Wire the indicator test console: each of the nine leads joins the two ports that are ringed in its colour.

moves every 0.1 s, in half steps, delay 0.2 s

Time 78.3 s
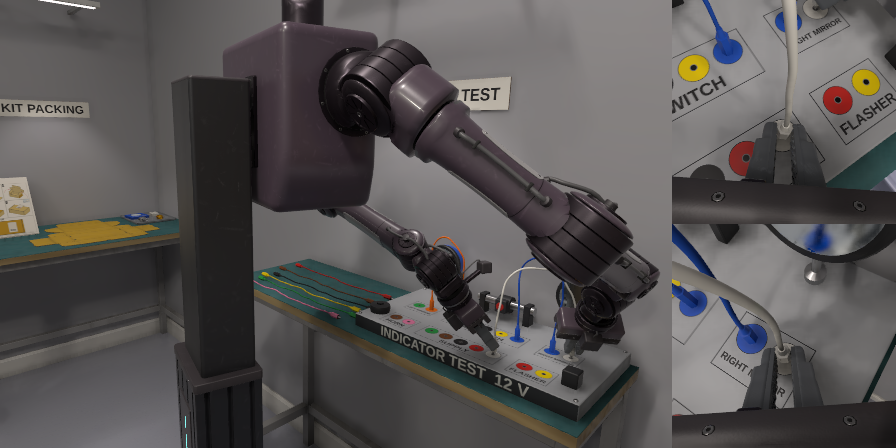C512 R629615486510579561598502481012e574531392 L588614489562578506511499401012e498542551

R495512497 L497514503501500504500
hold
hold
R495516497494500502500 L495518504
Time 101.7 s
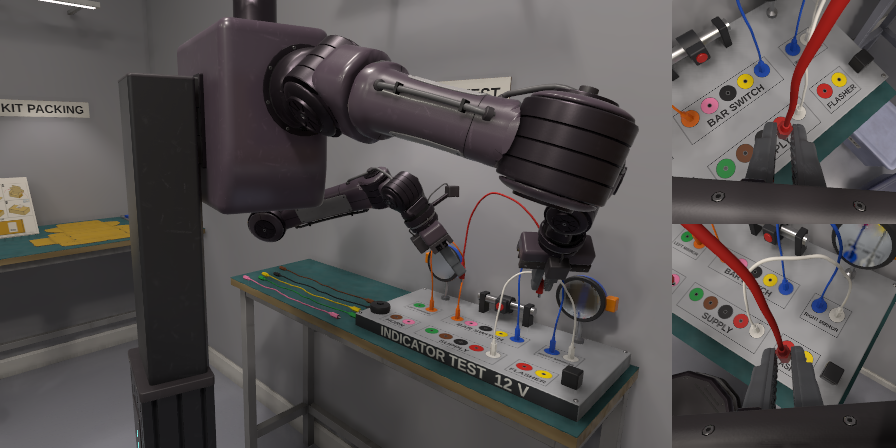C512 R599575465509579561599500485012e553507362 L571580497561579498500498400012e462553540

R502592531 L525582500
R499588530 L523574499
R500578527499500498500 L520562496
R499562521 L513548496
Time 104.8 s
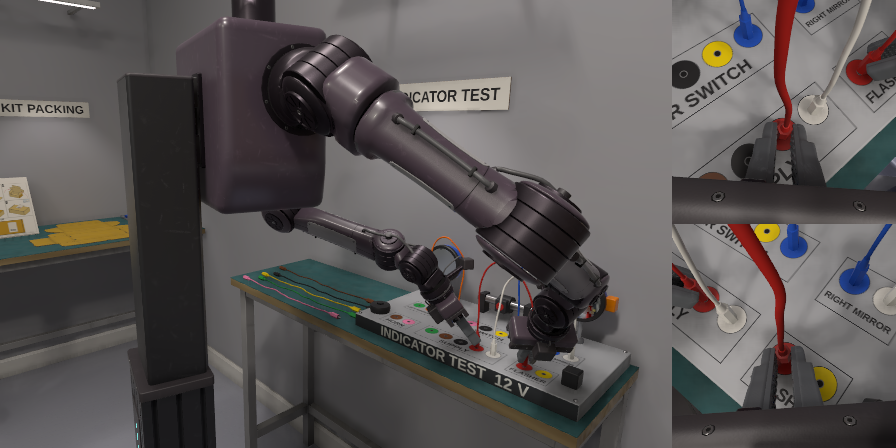C512 R600615476505579561599501490011e555527380 L581615496562579498499498400012e471550540

hold
R494518496 L494518502
R494522496494500500500 L492522502502500506500
R494524494 L490524503
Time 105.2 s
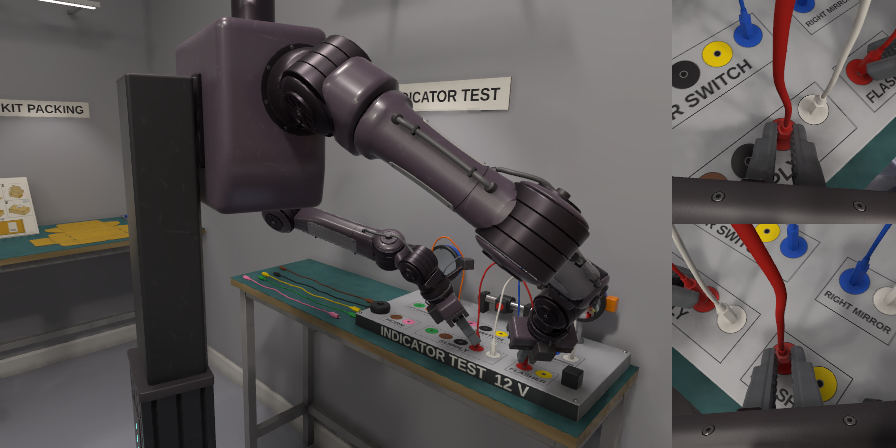C512 R600615476505579562599501490011e555527380 L581615496562579498500498400012e471550540

R494524494494500502500 L491522505
L491524505500502506500
hold
hold
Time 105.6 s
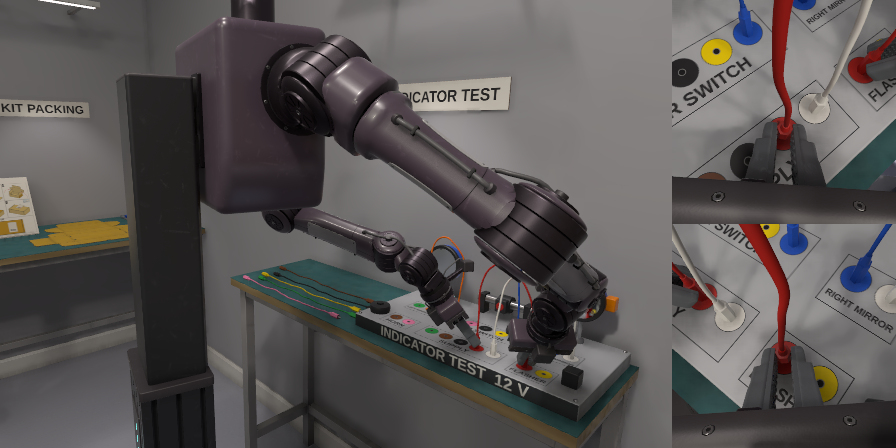C512 R600616476506579561599501490011e555527381 L581616496562578499500498400012e471550540

R493522492492500502500e507498508 L489526506502500508500
hold
R494512496496500501500 L492514502501500504500
R497502499500500500510 L498502501500500500510
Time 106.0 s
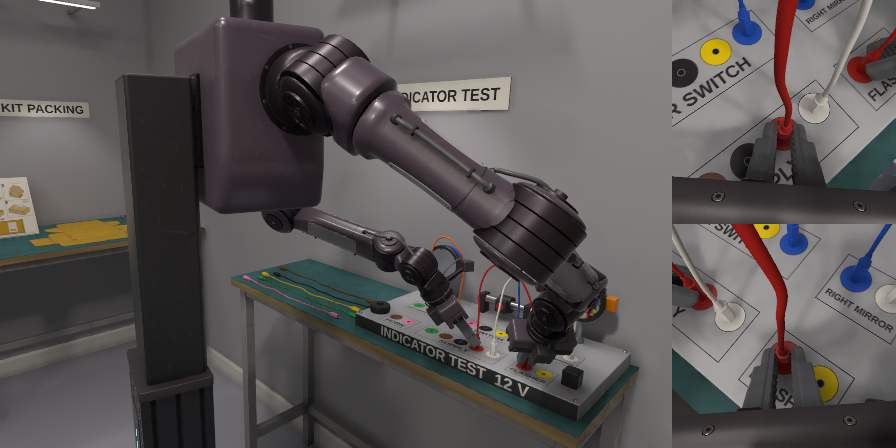C512 R600616476506579561600501490012e556527381 L581616496562579498499499400012e471550540

R498498501500500500508 L498500501498500501508
hold
hold
hold
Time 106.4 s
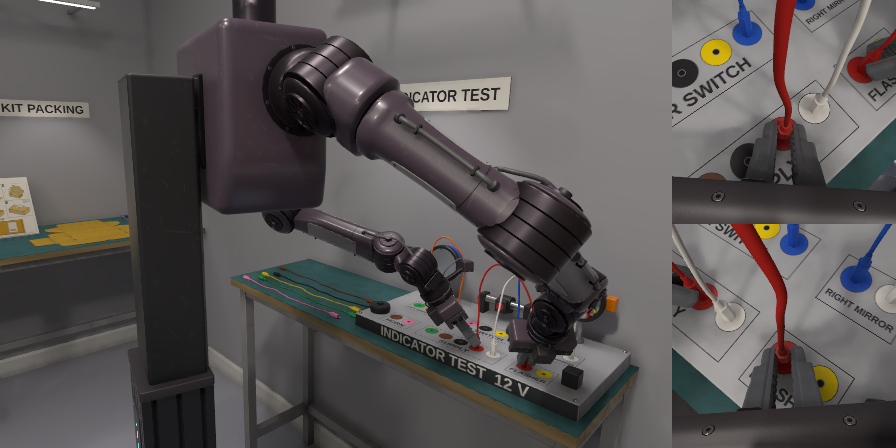C512 R600616476505579562600501490019e555527380 L581616496562578498499498400012e470551540

L496496499
L496496499
R497496499 L496494499
R497490497 L494490500
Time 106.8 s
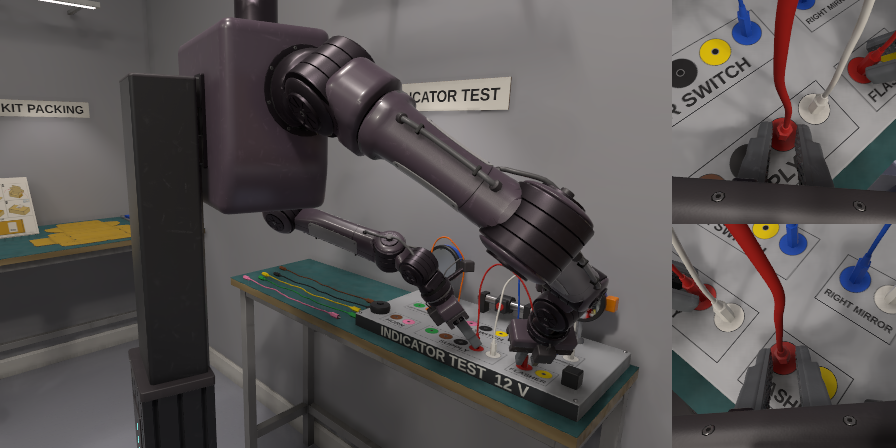C512 R601616476505579561600501490019e555526380 L581616496562579498499498400020e470551540

R498480492 L490482501
R496470489 L486472502
R495454485 L482454502
R495440478 L475440502
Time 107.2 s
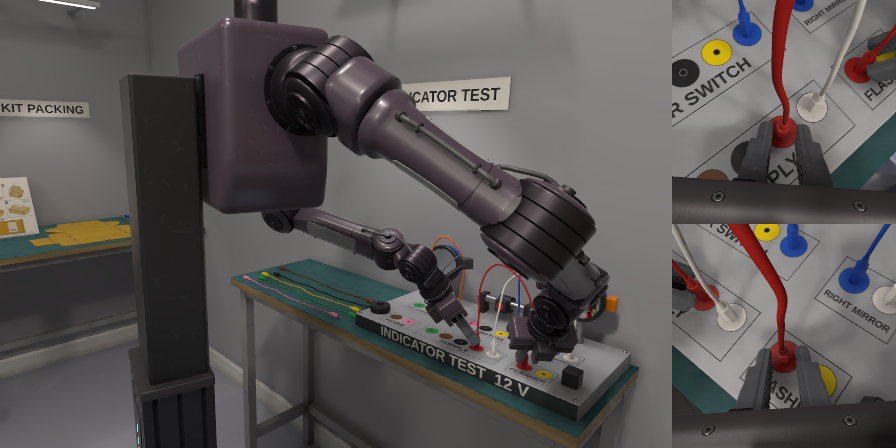C512 R600613475506579561600501490019e555524377 L580613496562579498499498400020e468551541

R496424474 L471426501e483496518
R493414471 L467416502
R495406470500502500500 L469404502
R495402470500504500500 L469398502
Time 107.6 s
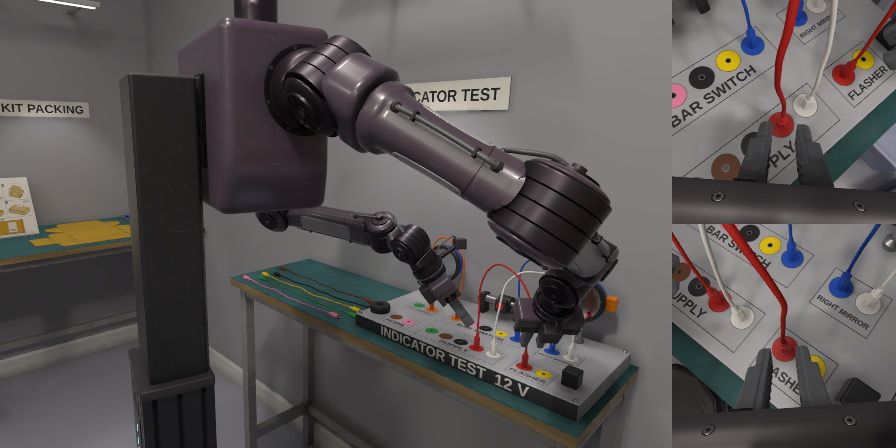C512 R600599470506579561599500490019e554516368 L575599496562579498499498400020e463550545

R493406473500506500500 L475400500502500499500
R493412477500512500500 L483408499
R493424483500516500500 L492422501503500501500
R493438490500518500500 L496436501
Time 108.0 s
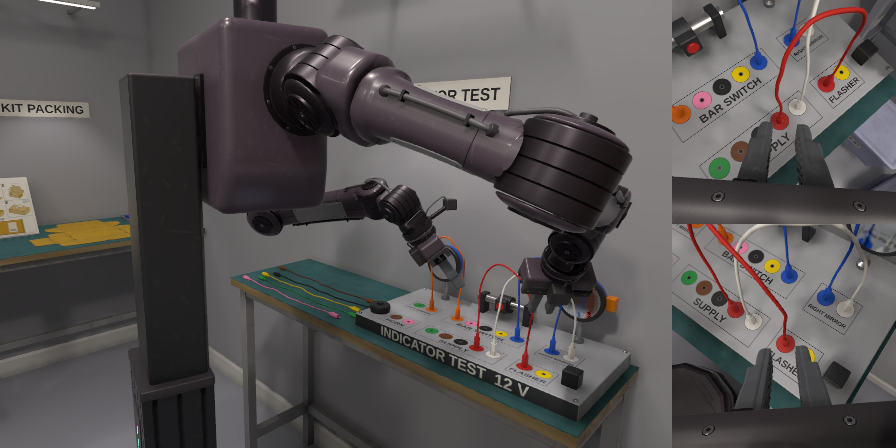C512 R599578463509579561599500485019e551505359 L569577496562578498499499400020e460555536

R494454496500518500500 L501454502
R496466499500516500500 L504468501
R496476501500512500500 L503482501
R494484502500508500500 L500492500502500499500
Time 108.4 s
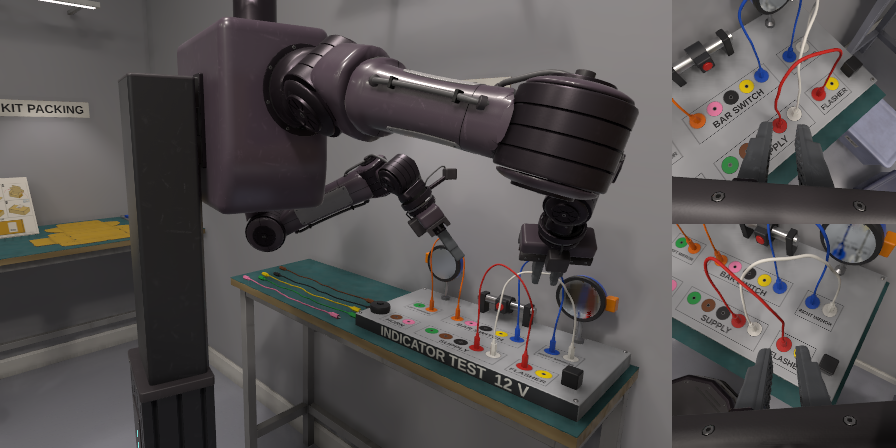C512 R598566461517579559596500472019e549500356 L569565497562579499499499400020e463559521

R494492502500504500500
L496498501
hold
hold
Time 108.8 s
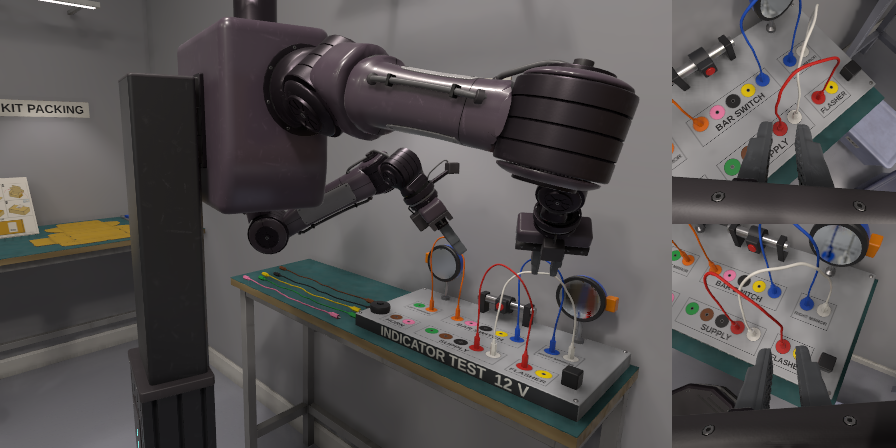C512 R598563461520579558594500467019e548499355 L570563497562579500499500400020e464559520

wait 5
B499501501
B498508503
B495518506
B493529510
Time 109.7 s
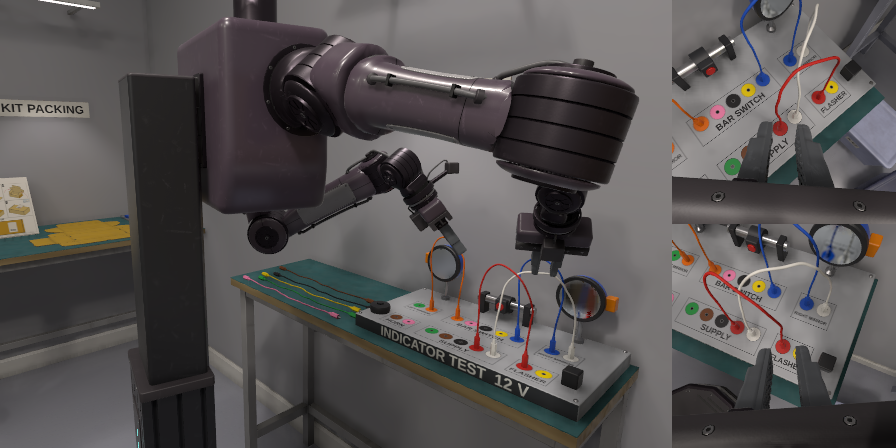C512 R598563461520579558595501467019e548499357 L569563497562579500499500400020e463559521

B490538514
B488545517
R494498502 B486551519
B485557521
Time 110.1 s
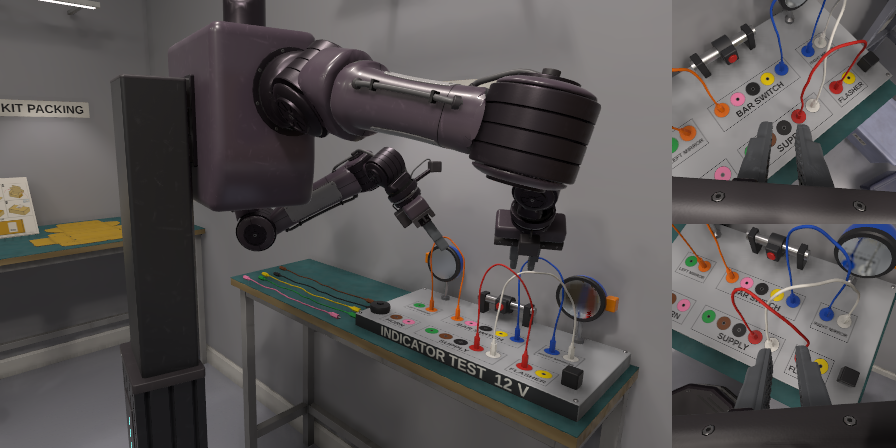C512 R587563476518579559596500471019e540499372 L558564511562579502503500400020e448559533

B484561522
B483563523
B482564524
B482564524
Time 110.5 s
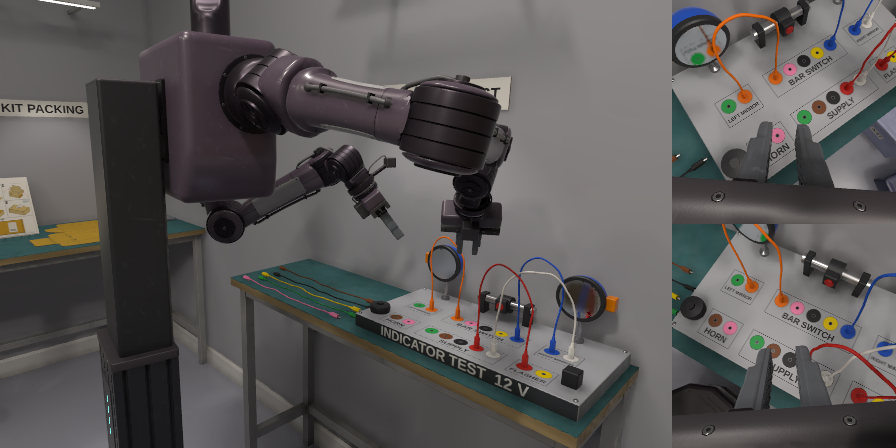C512 R567563503514579560597500477019e526499397 L535563536561579506509500400020e423559551

B483563523
B484560522
B485555521
B486548518
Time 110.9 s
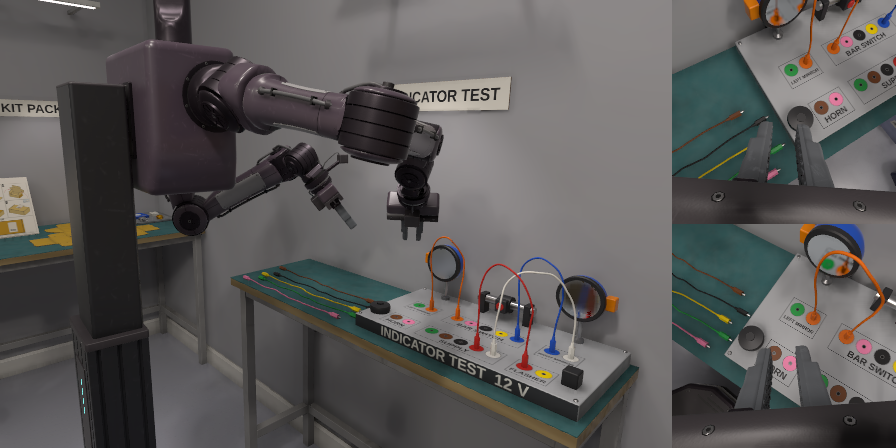C512 R544563528510579561599500483019e513499416 L511563559561579510515500401020e403559565

B489541515
B491533512
B494525509
B496515506
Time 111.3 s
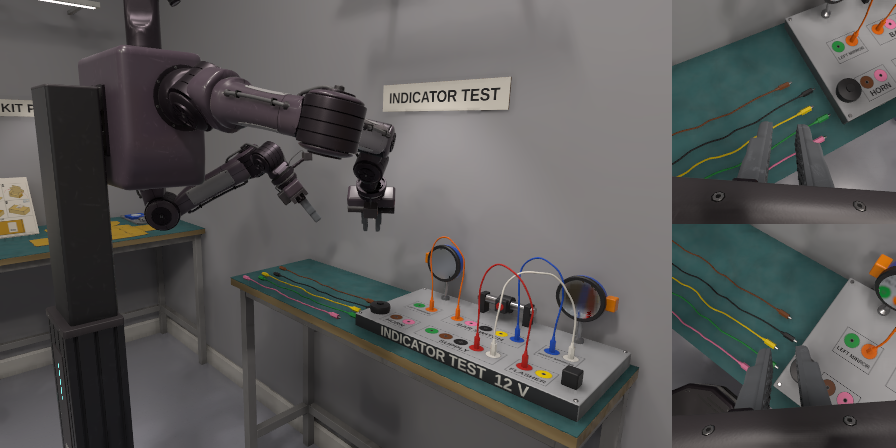C512 R522563551507579561599500489019e497499438 L486563580561578513522500402020e377559580

B499506503
hold
hold
hold
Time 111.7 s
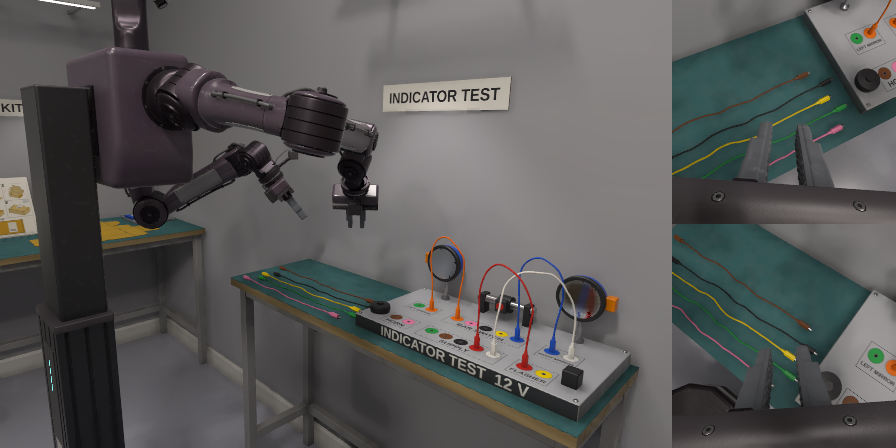C512 R516563557506579561600500491019e494499442 L480563585560579514523500403020e372559582

hold
hold
hold
hold
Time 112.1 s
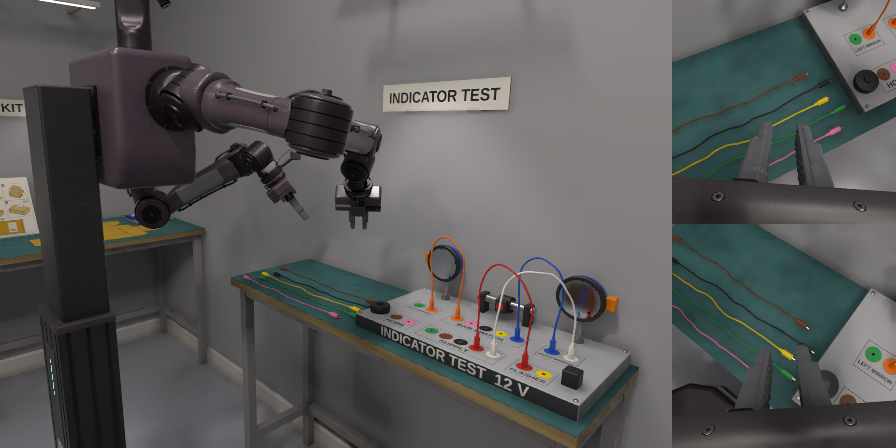C512 R517564556505579561600500491019e494499442 L481563584560579514523500403020e372559582

hold
hold
R497506499498498494503 L492504507503502501500
R496514501494494489504 L485512518505504503503
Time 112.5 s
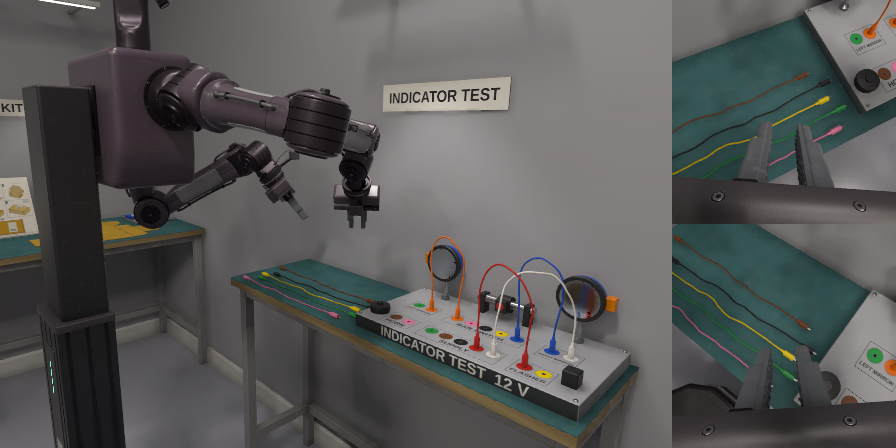C512 R517563556505579561600500491019e494499442 L481563584560579514523500403020e372559582

R496528501491490484500 L478522528508508506500
R499538503487486479507 L473530540513512508505
R501550502482480470500 L466542551516516512500
R501558502480476462500 L458550564521518514508
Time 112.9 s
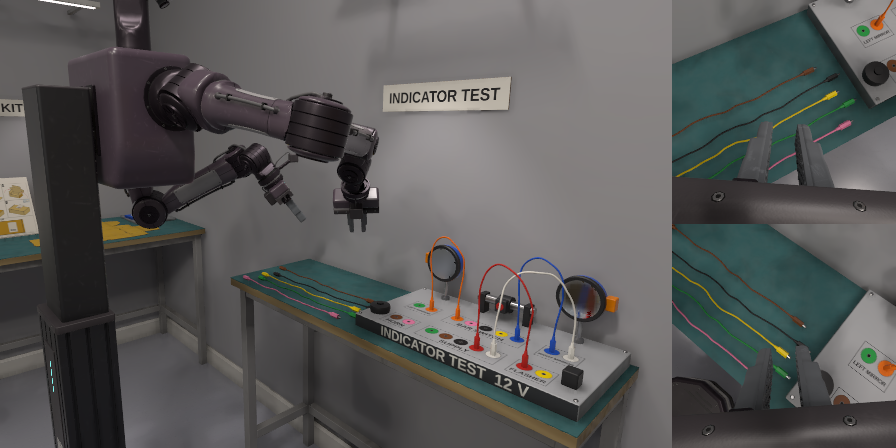C512 R517568556509581557600491497027e495502444 L478567589558580516518506402020e369559584

R500564500478474457500 L452558572524522517500
R500564500475472454500 L449562577527526519500
R501562502473470454500 L448562580531526519500
R499556504473470454500 L450562579532528521500
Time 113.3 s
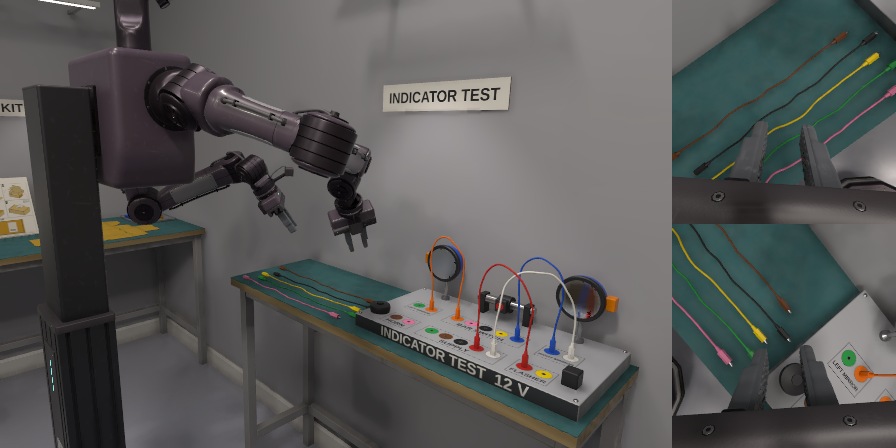C512 R518582556524585547591464519026e496509450 L469579603551583521501524403028e359555598

R500550506471470455500 L453558576533528525500
R498546507467472456500 L456554571535528531500
R499542509463474457500 L461550563534526535500
R497538511460476460500 L465546555532524540500
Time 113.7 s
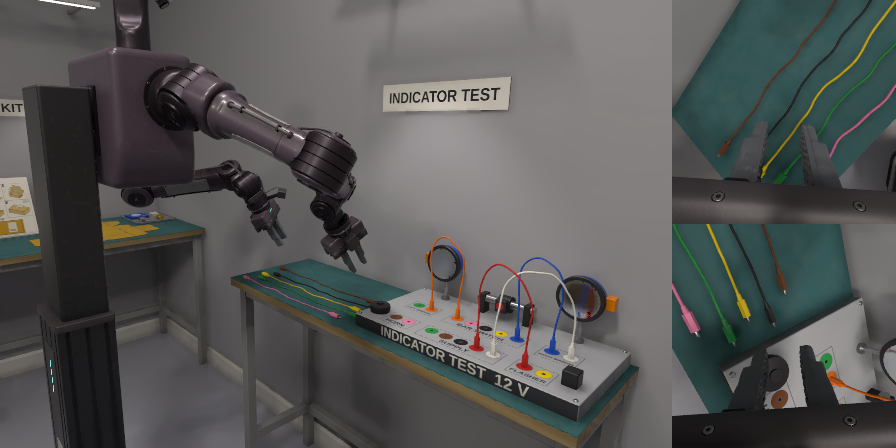C512 R518594558543582536567444548026e497517457 L458593620541585533475545414028e351545614

R499538515457480463500 L469540548531522545500
R499536517454482469500 L473536540528520548500
R497536518449484472500 L476532535525518553500
R498536520446486475500 L476530531524516555500
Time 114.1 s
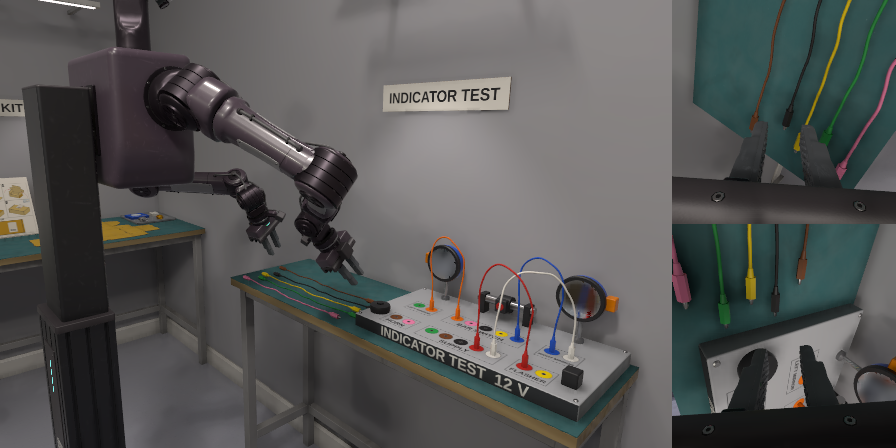C512 R518603561561576520540448575026e497525472 L451603632521585548445551434028e358542618

R498534520448490481500 L478528528522516554500
R497530518451492486500 L477528526520514555500
R496526514458494488500 L477526526519512553500
R495520512466496492500 L478524522515512548500
